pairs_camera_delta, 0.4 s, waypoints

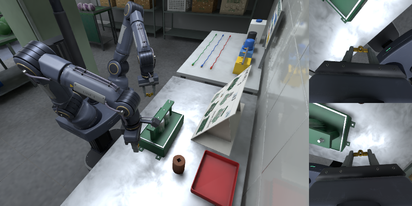R -72 169 664, 6 75 66, -9 66 -75, 43. L -30 -55 958, 6 75 66, -98 17 -10, 43. Base. Camera 710, -6 -75 -66

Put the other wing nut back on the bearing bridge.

R: position x=+25 y=-54 z=+1 rotation rx=+0.5 ry=+6.9 rz=+6.1 grip=-10 | L: position x=+5 y=-14 z=-53 rotation rx=-1.1 ry=-12.8 rz=-11.1 grip=-9 | base forward=+0 left=+0 turn_left=+0.0
